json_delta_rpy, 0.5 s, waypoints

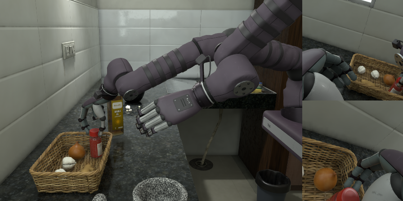R 837 -102 108, 2 0 -100, 86 -51 2, 35, tips 15 16 140, 24 65 140, 6 67 140, -9 36 57, -23 36 52. L 622 87 224, 36 -65 -67, -87 -49 1, 70, tips 15 1 140, 21 -85 141, 4 -84 141, -13 -86 136, -27 -87 120. Camera 642 752 467, -1 -96 -27, -100 1 0

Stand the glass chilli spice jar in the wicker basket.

{"right": {"position": {"x": -16.9, "y": 0.5, "z": 40.5}, "rotation": {"roll": -0.6, "pitch": -4.4, "yaw": 0.0}, "grip": 0.54, "thumb": {"thumb_x": 1.1, "thumb_y": -12.0, "thumb_z": 0.0}, "index": {"index_x": -0.1, "index_y": 14.6, "index_z": 0.0}, "middle": {"middle_x": 0.0, "middle_y": 12.6, "middle_z": 0.3}, "ring": {"ring_x": 0.1, "ring_y": -3.6, "ring_z": 11.9}, "little": {"little_x": 0.9, "little_y": -3.6, "little_z": 10.1}}, "left": {"position": {"x": 0.1, "y": -0.1, "z": 0.0}, "thumb": {"thumb_x": 0.0, "thumb_y": 0.6, "thumb_z": 0.0}, "middle": {"middle_x": 0.0, "middle_y": 0.2, "middle_z": 0.0}, "ring": {"ring_x": 0.1, "ring_y": -0.3, "ring_z": -0.4}}}
